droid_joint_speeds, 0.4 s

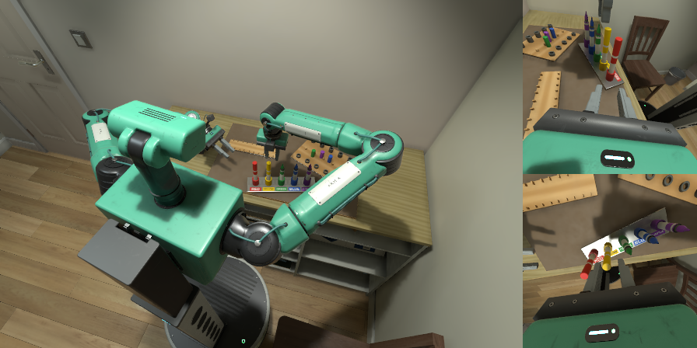R joints 112 33 -106 117 -75 79 -110, 477 -94 198, 0 0 -100, 18 -98 0, 30. L joints 69 60 -84 117 -47 44 -70, 465 104 135, -13 -89 -44, -99 15 0, 30. Torso joints 649. Base. Camera -183 -379 1044, 53 27 -80, 44 -90 -1

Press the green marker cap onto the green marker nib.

[-0.22, 0.08, -0.08, -0.41, -0.17, -0.01, -0.46, 0.72, 0.00, 0.00, 0.00, 0.00, 0.00, 0.00, 0.00, 0.73, 0.001, 0.000, 0.000, 0.000]
